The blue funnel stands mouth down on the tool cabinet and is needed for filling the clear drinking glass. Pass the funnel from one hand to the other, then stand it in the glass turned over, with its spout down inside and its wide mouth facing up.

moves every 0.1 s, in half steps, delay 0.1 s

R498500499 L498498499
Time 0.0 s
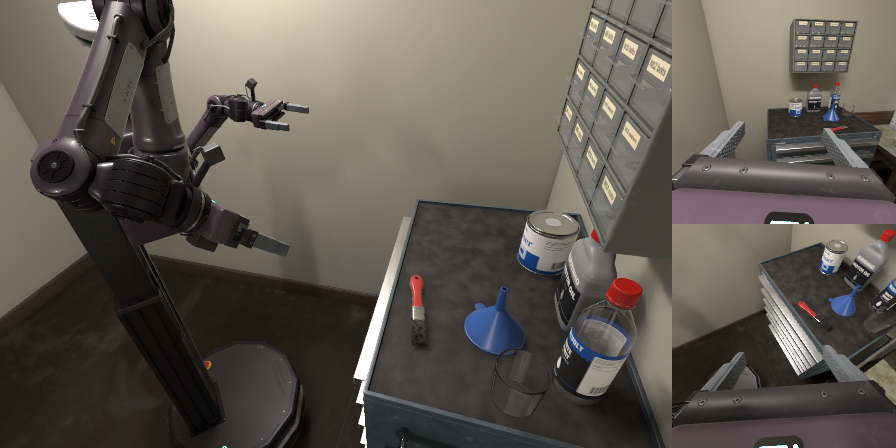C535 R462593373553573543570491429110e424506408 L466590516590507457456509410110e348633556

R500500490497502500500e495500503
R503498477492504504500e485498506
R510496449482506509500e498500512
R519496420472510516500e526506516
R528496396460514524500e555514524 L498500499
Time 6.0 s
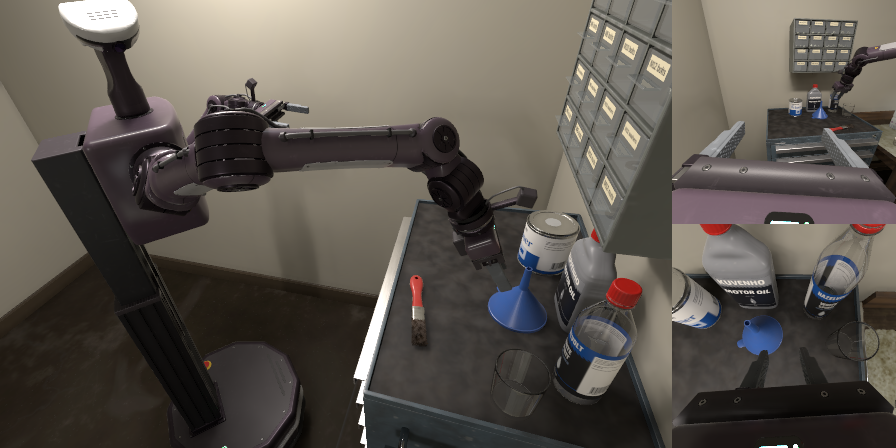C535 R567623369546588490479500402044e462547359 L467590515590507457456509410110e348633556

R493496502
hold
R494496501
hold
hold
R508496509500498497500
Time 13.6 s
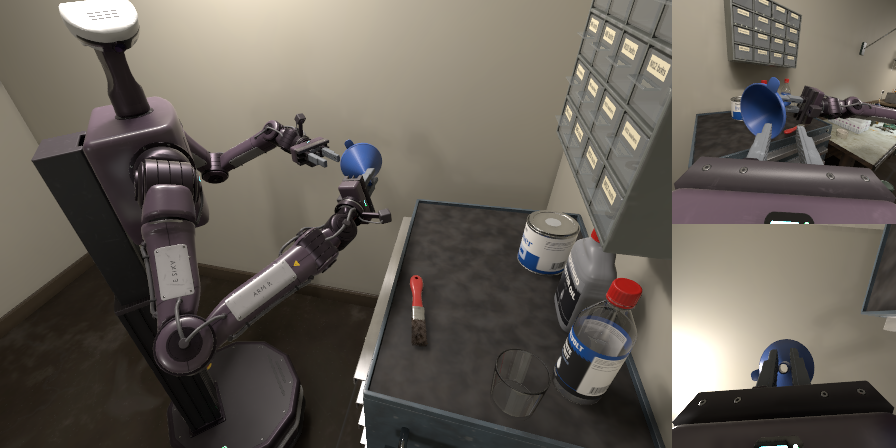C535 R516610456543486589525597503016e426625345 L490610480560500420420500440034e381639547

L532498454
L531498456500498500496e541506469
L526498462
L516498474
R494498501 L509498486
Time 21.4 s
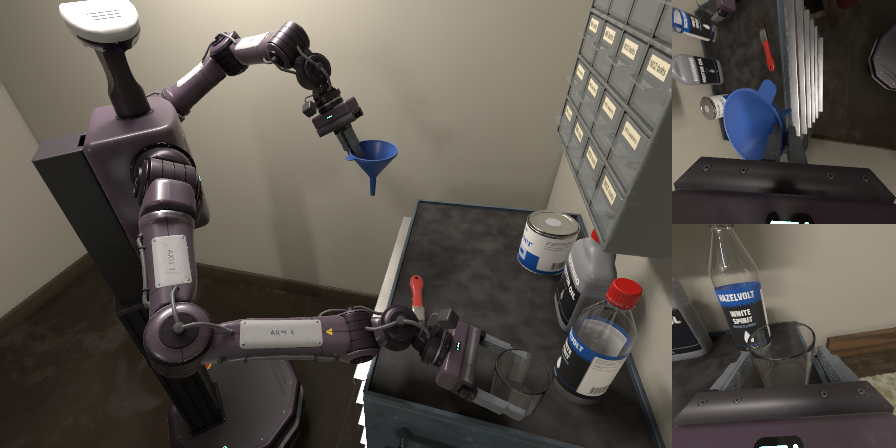C535 R566647332588524459458500409095e431610337 L506596453540589477423546544008e425542521

R503498497498502499500
hold
R496498502500500500500
R496498502500500500460
R496498502500500500460
R496496502500500500460
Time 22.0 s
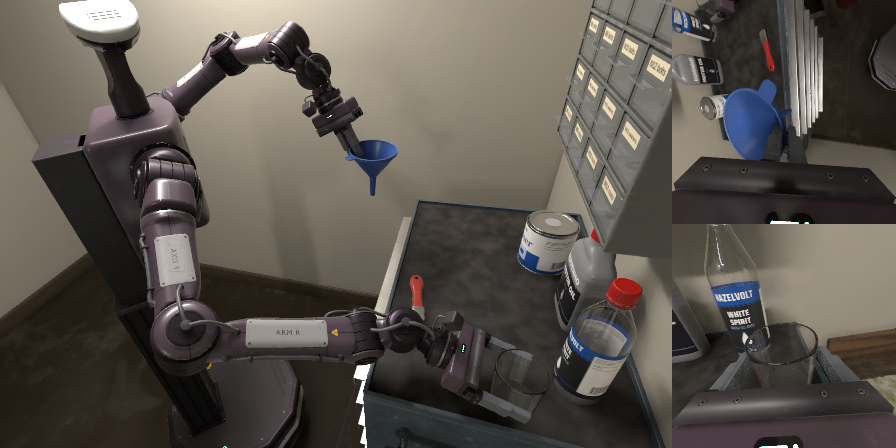C535 R567648331588523459458500409095e433610338 L506596453540589477423546544008e425542521

hold
R496496499500500500460
R496498499500500500460
R494498501500500500490
R496498502500500500490
R496496502500500500490
hold
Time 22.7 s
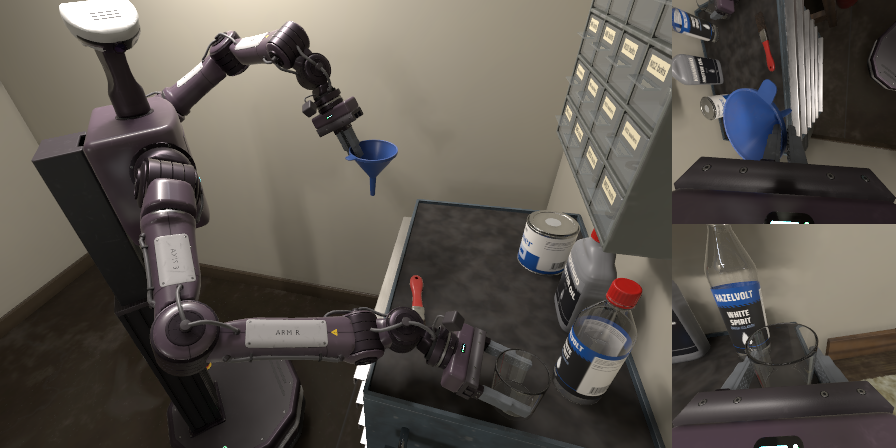C535 R567648331588524459458500409076e433610338 L506596453540589477423546544008e425542521

hold
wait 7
R489486504
R481474510
R473460524500496500500
R466456542500490500500
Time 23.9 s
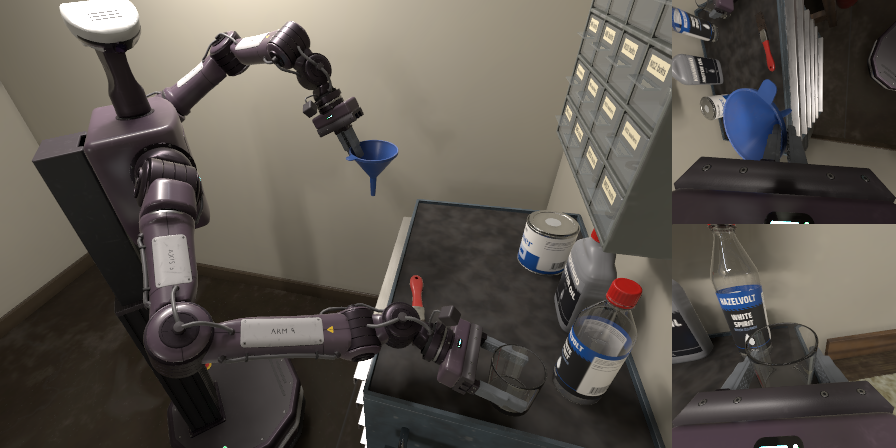C535 R564644334588524460459500409076e429609336 L507596453540589477423546544008e425542521

R461464567498480499500
R461478586500474497500
R463490599501470498500
R464494605500466500500
R461494605500466500500
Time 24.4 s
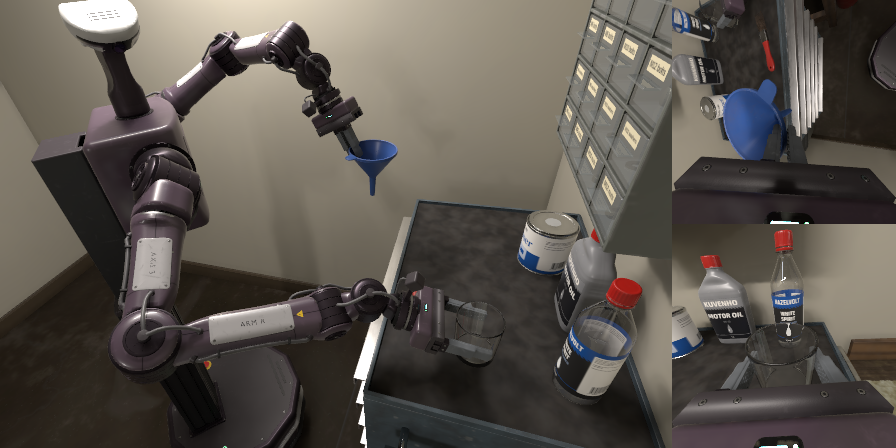C535 R555639354595524480479500402076e420610335 L506596453540589477423546544008e425542521

R460494606500466500500
R458496608500466500500e482510503
R460496606500466497500e482520509
R458494605500466497500e492508504
R458494605500466500500e501496498
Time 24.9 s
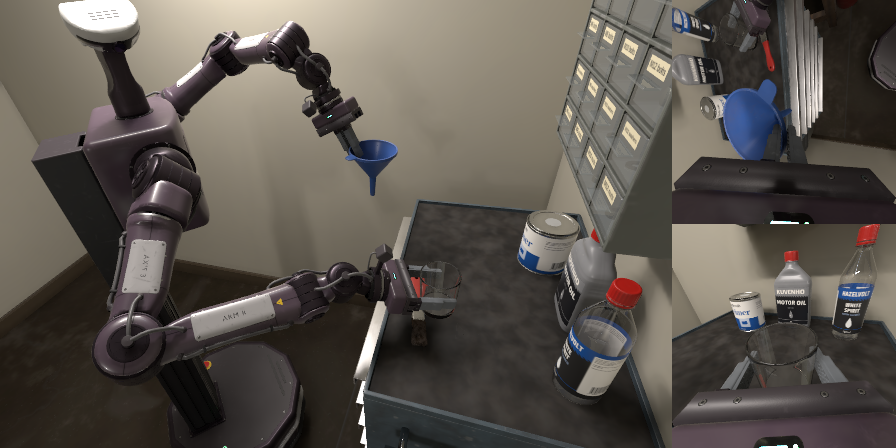C535 R544638386596523514515500401076e412611335 L506596453540589477423546544008e425542521

R457496607500466500500e511492496
R458494605500466500500
R457494604500466500500
R455494606500466500500
R454494604500466500500
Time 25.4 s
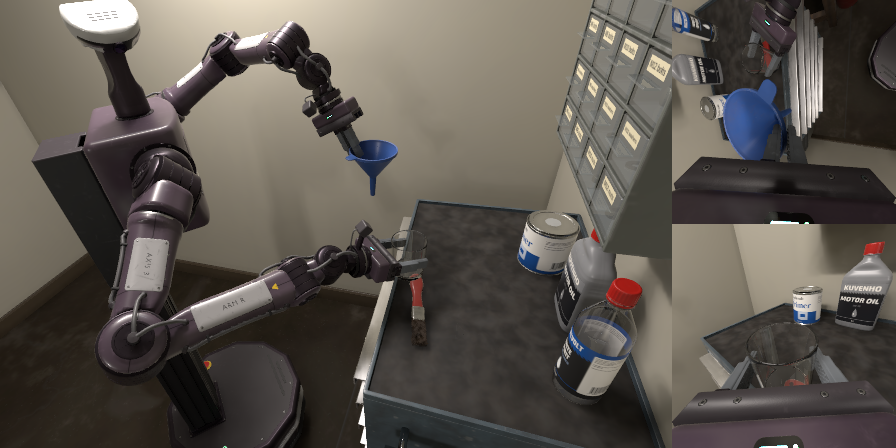C535 R534638413588524541543500410076e415609334 L507596453540589477423546544008e425543521

R454494604500466500500
R455496600500468500500
R457498594500472500500e556482504
R459502585500476500500 L496502502
R463502573501478498500 L496510502
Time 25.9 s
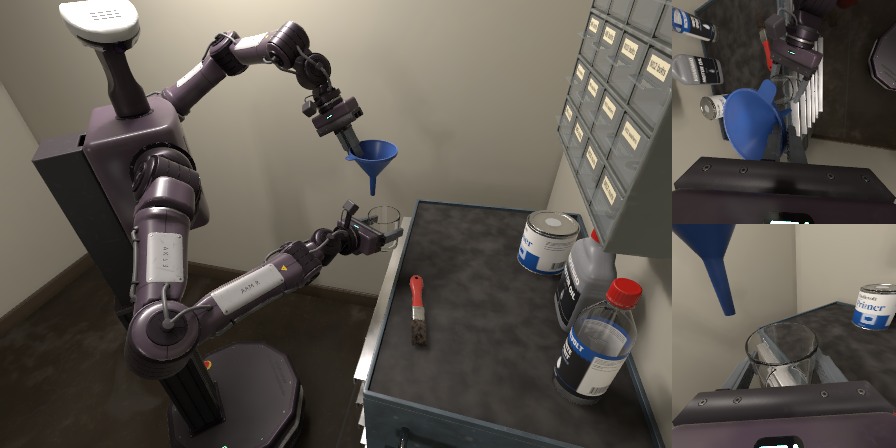C535 R521638443571524567569500427076e429605335 L506597453540589477423546544008e425542521

R471502554501484498500 L495532503
R481500533500492500500 L495552503502500501500
R490500515500496500500 L493568502
R495498503 L493576499502500501500
L491570498
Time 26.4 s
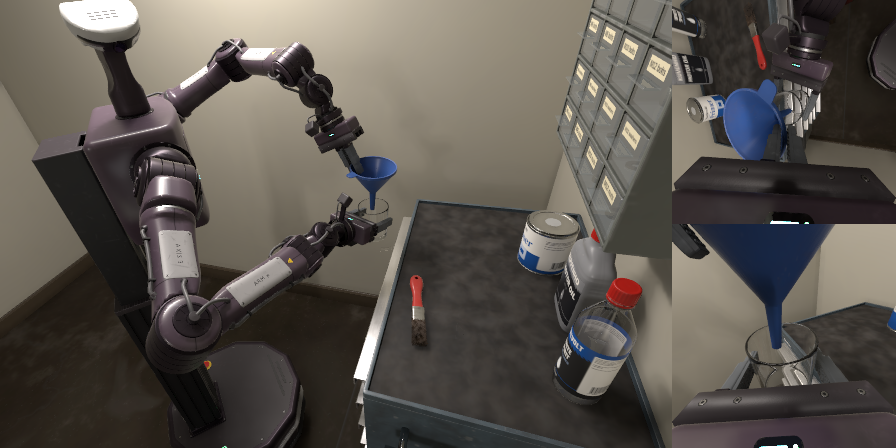C535 R517639451565524572575500433076e434607337 L506612454539589478422545544008e428549523

L488558496
L491540495
L493524499
L494510501
hold
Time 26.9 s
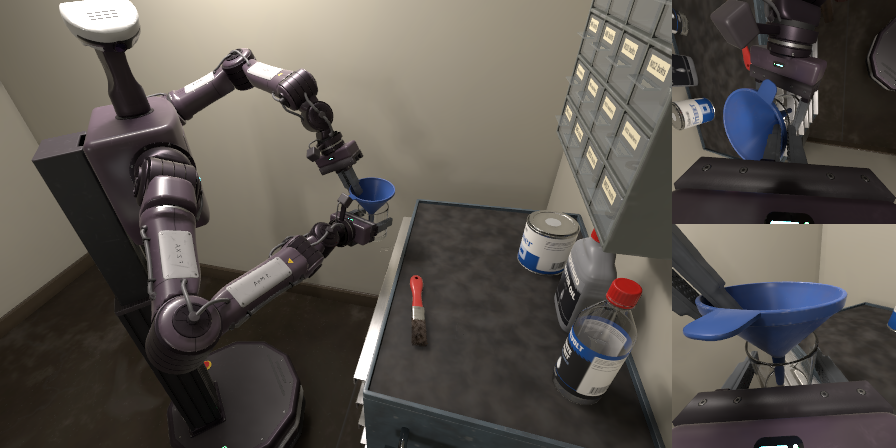C535 R517639451565524572574500433076e433607337 L505622453539590478422545544008e429554525

hold
hold
hold
L496496502
hold
R496498499 L496496502
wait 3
L497500500
L497504500
L496508502
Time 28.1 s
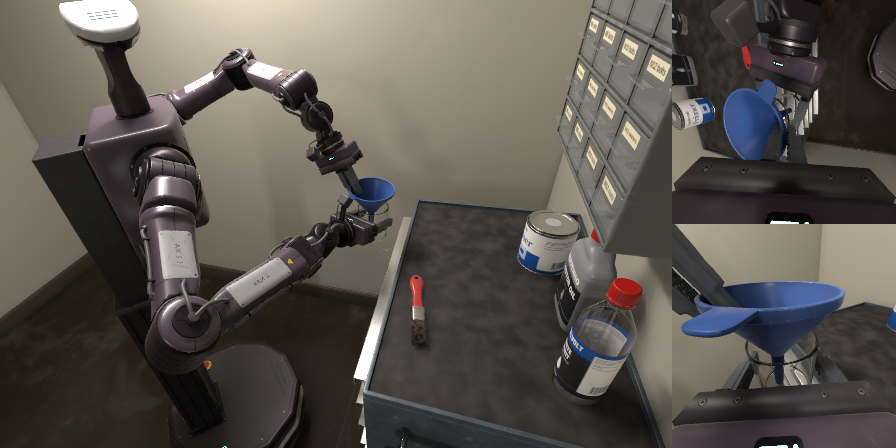C535 R517639451565524572574500433076e433607337 L505622453539590478422545544008e429554525

L496508502
L496508502
L496510502
L496510502
R497496500 L496496502
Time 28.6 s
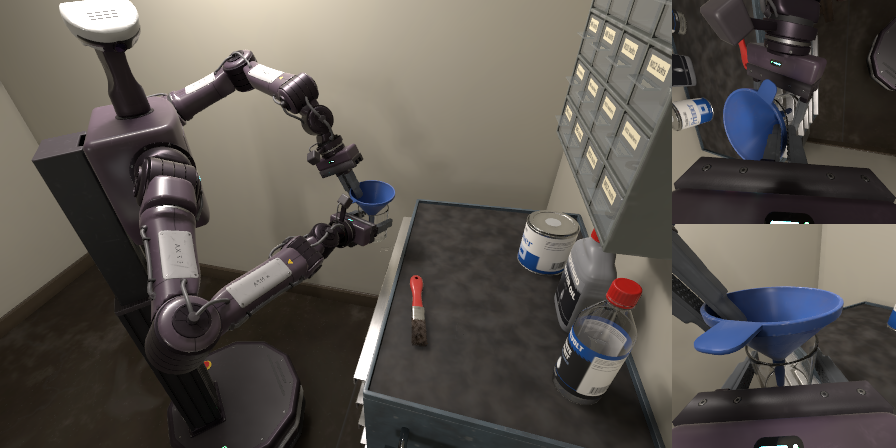C535 R517640451565524572574500433076e433607337 L505625453539589478422545544008e430555525

hold
R496496499
hold
hold
hold
L496498502500500500516
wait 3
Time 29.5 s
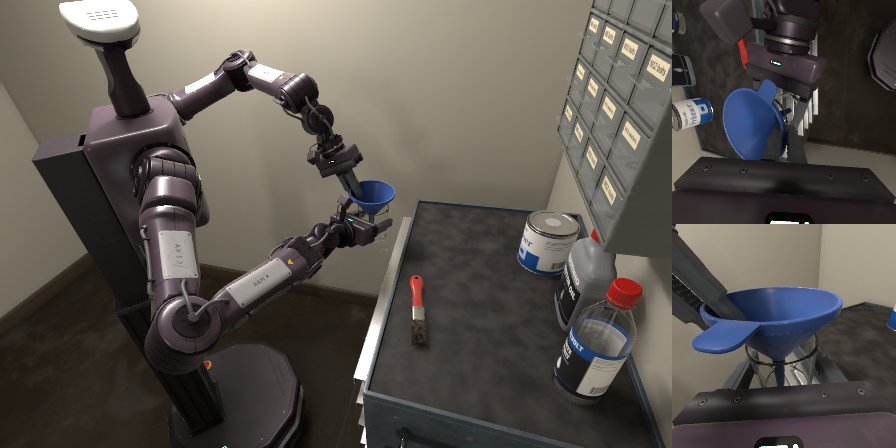C535 R517639451565524572574500433076e433607337 L505624453539590478422545544008e430555525

hold
hold
L494496501
L493492502
L491484505
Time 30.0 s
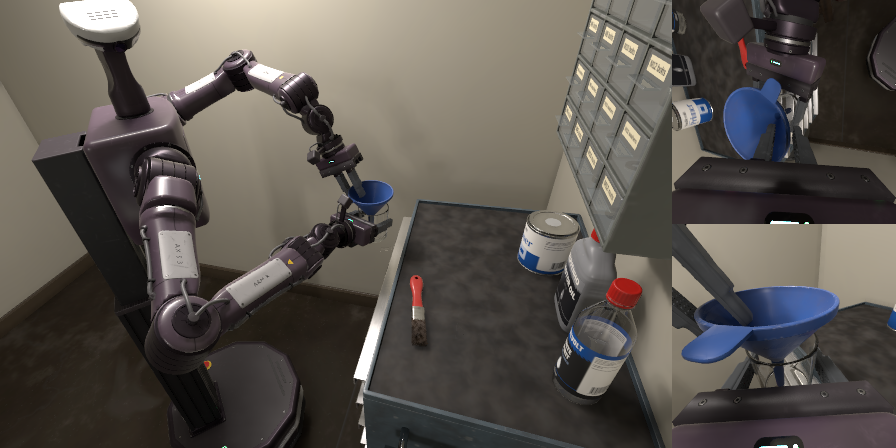C535 R517639451565524572574500433076e433607337 L505624453539590478422545544024e429554525

R497498497 L482474509
R499496492500504500500 L474466513
R505496478500508500500 L462458521
R512496460500514500500 L450454529
R519496438500520500500 L439450533
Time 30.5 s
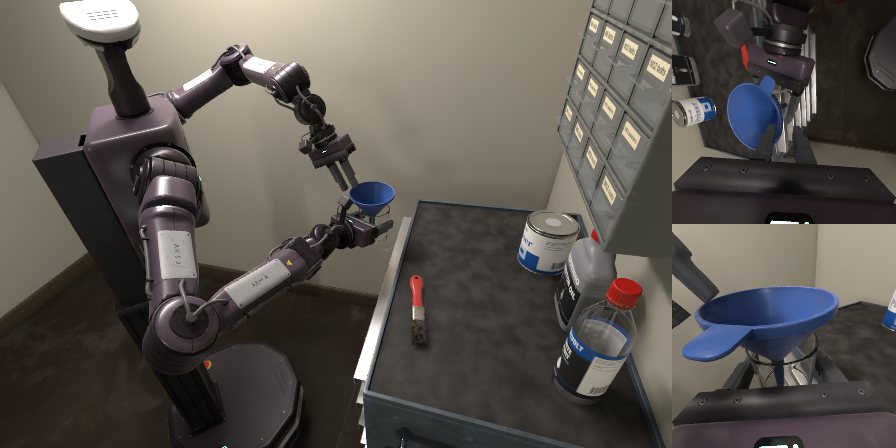C535 R518639448567524570572500431076e432606336 L500617456539589478422545544024e426551530

R525498422500526500500 L431454537
R533498406498530499500 L430458538
R539496395500534497500 L433466538
R540496391501536498500 L444472531e461478535
R538498389500536500500 L455480523e464472522
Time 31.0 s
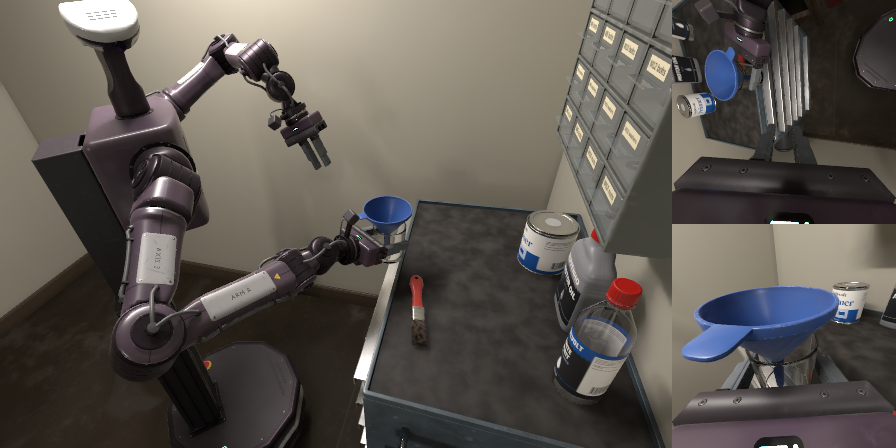C535 R527639425582524551553500415076e420607334 L482605466539589478422545544024e416546544

R537498388500536500500e467520506 L469486516e476482514
R537498388500536500500e463540517 L481492510
R537496391498536499500 L491496505
R534498391498536499500
R534498391501536498500
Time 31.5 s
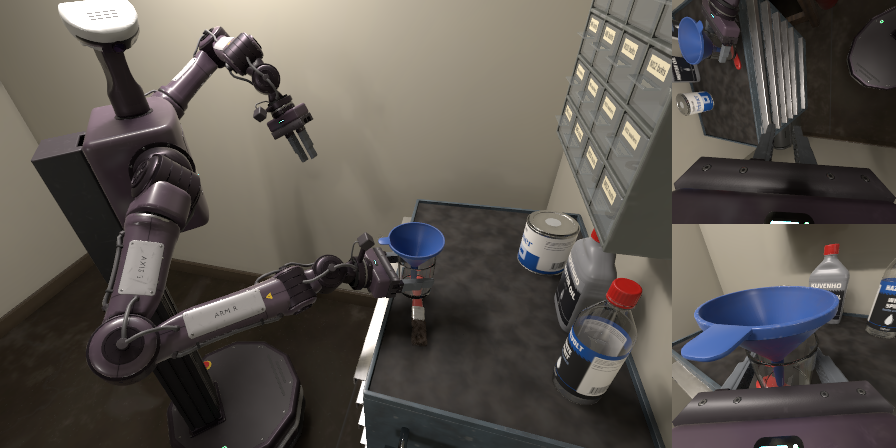C535 R539640391596524517518499402076e409614336 L476602469539589478422545544024e409542548

R533496390501536498500
R533494390500536500500
R531496389500536500500
R533496390498536499500
R532498394498534499500
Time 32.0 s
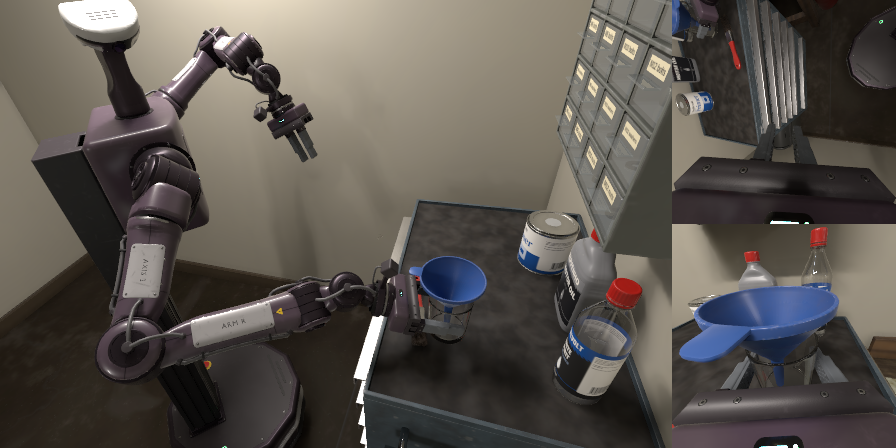C535 R548640363596524487487500401076e411617338 L476602469539590478422545544024e409542548

R534500404500530500500
R535504415500526500500
R537508432498520499500
R537514448500514500500
R532516467
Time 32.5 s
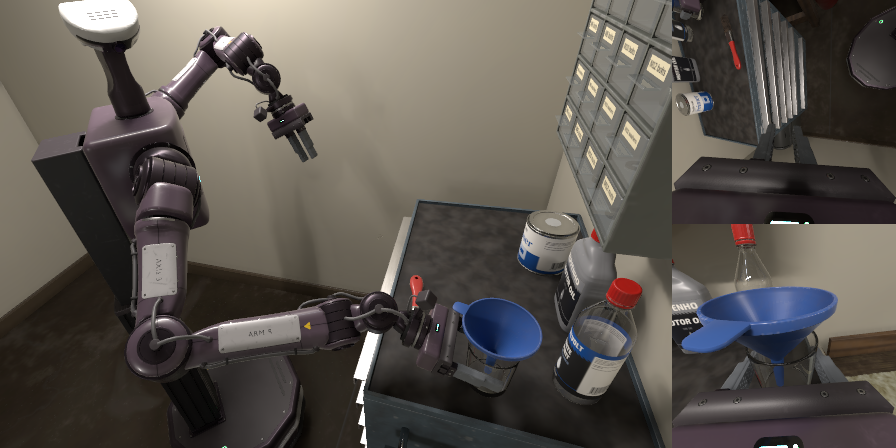C535 R560643336589524460459499409076e424618340 L476602469539590478422545544024e409542548

R526514480498502499500
R518512491
R510508498
R502504501
R497500500
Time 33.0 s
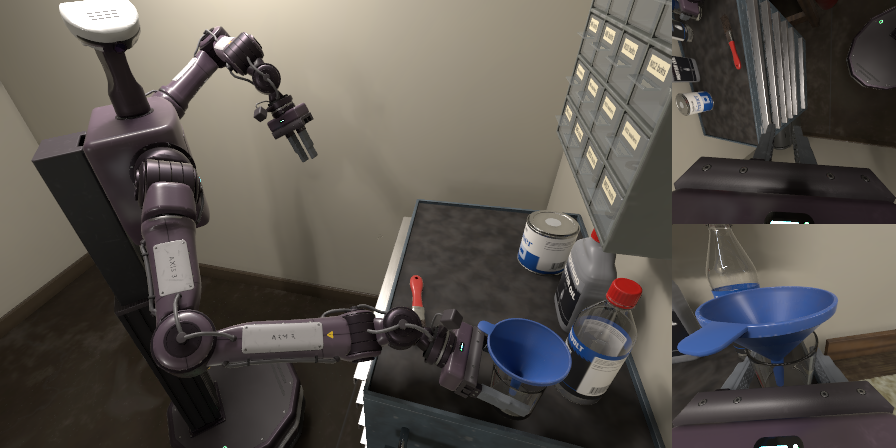C535 R567647331588523458457499409076e430618341 L476602469539590478422545544024e409542548

hold
hold
hold
R496496502500500500518
hold
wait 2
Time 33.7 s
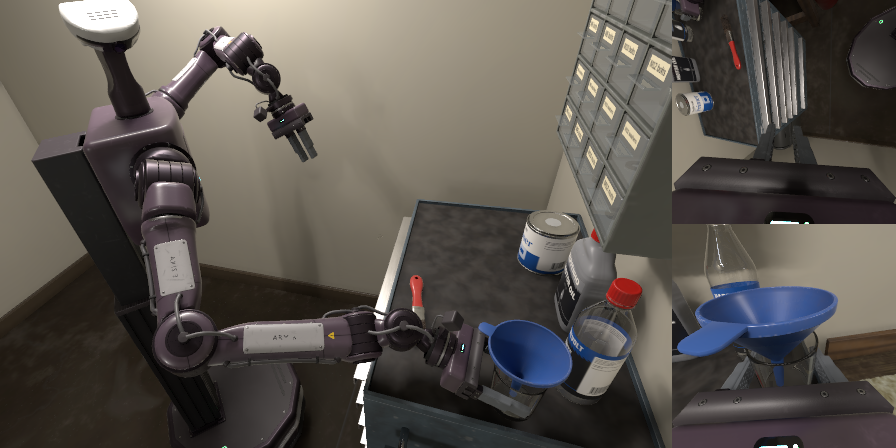C535 R567648331588524459458499409079e430618341 L476602469539590478422545544024e409542548

hold
R497500500
hold
R489496504
R477494509
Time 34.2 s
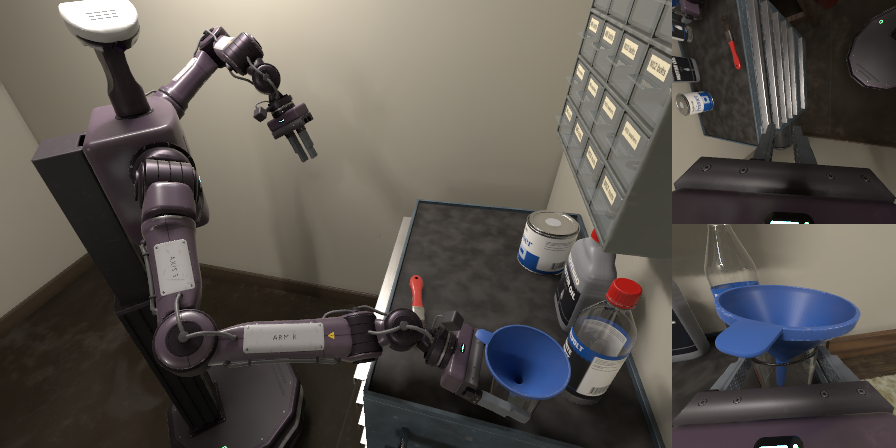C535 R566647331588524459458499409094e429618341 L476602469539590478422545544024e409542548

R459492518
R443490526
R431484531503500503500
R428474534505500507500
R429460533507500513500
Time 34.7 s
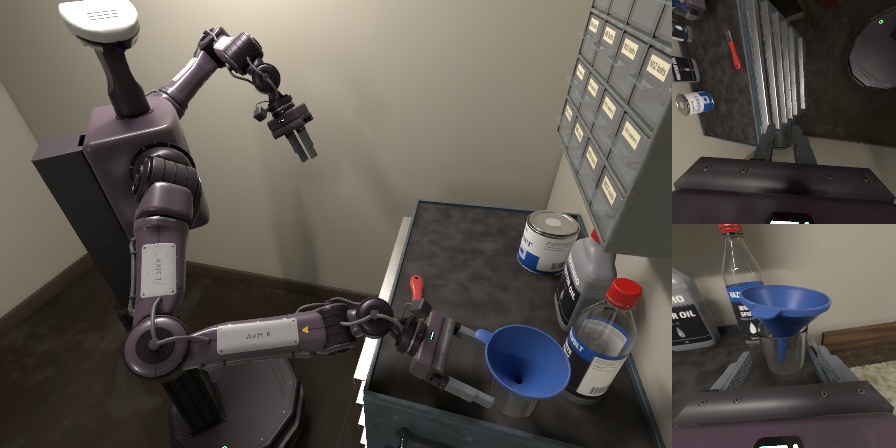C535 R553645337588526459458500409094e420618339 L476602470539590478422545544024e409542548

R432448533509500520500
R436444531511500522500
R440446526511500522500e482576557
R450454521510500519500e511598581
R463466517507500513500e535580575
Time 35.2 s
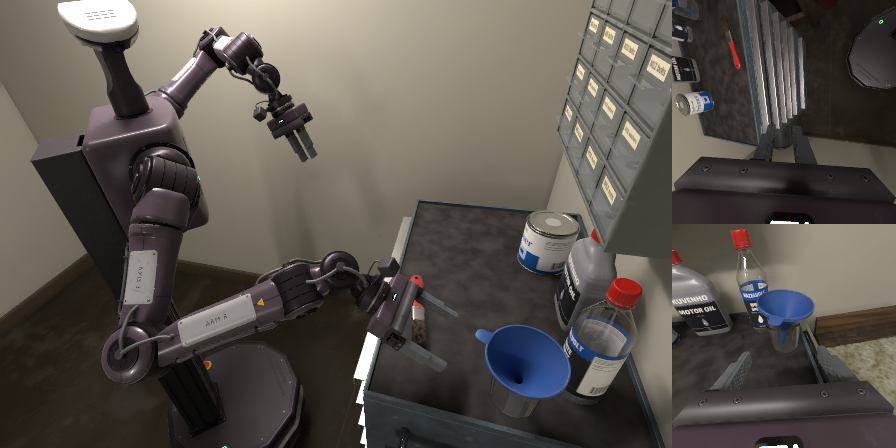C535 R535631346581546463458501409094e407632349 L475602470539590478422545544024e410542548

R477480512504500508500
R489490504502500504500
R494496501
hold
hold
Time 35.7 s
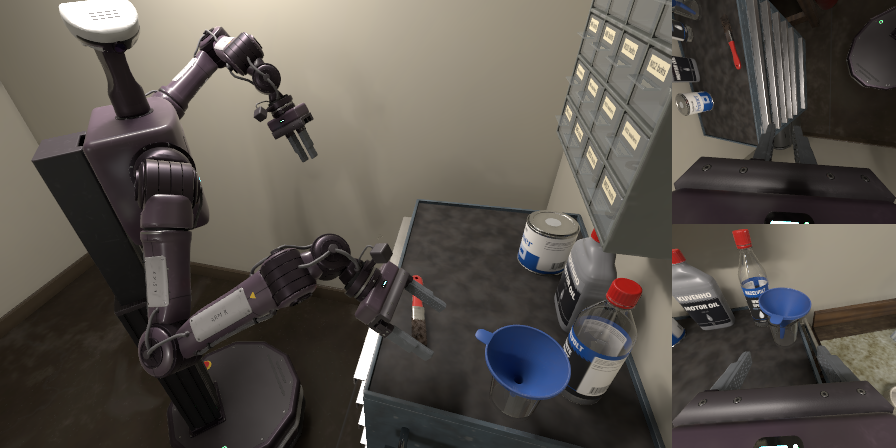C535 R532628347579550464458500409094e411638356 L476602469539590478422545544024e410542548

hold
hold
R500496503
hold
hold
hold
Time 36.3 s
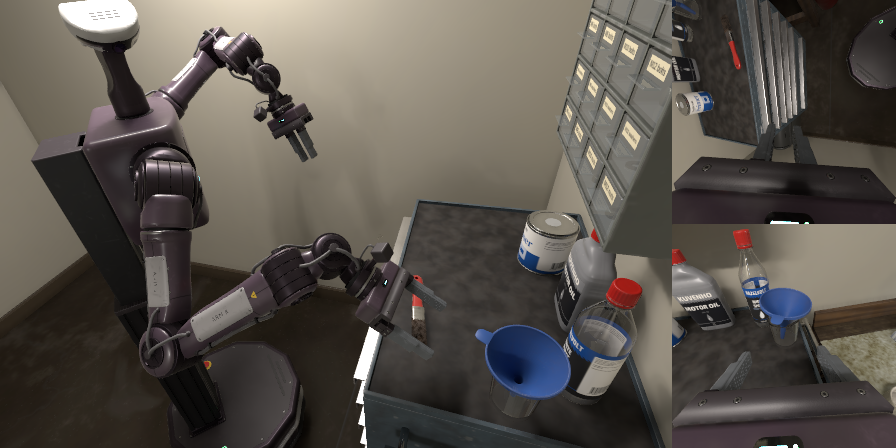C535 R532628347579550464458500409094e411638356 L476602470539590478422545544024e409542548

hold
hold
R496498502
hold
hold
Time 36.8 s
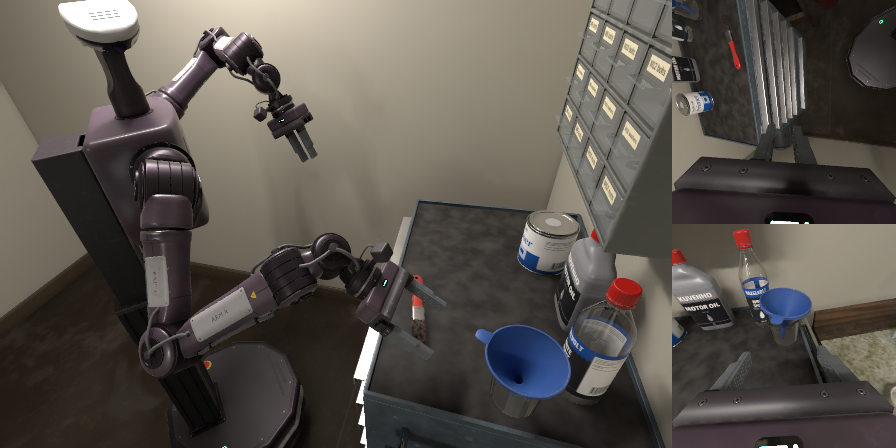C535 R532628347579550464458500409094e411638356 L476602470539590478422545544024e409542548

hold
hold
hold
hold
hold
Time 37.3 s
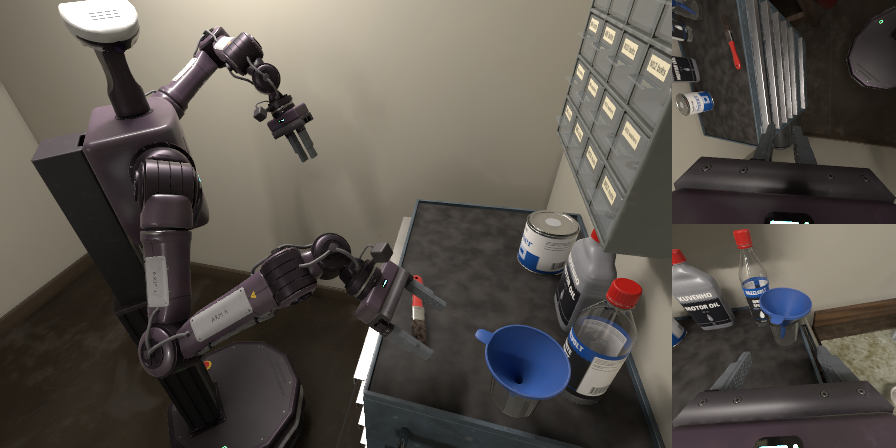C535 R532628348579550464458500409094e411638356 L476602470539590478422545544024e409542548

done
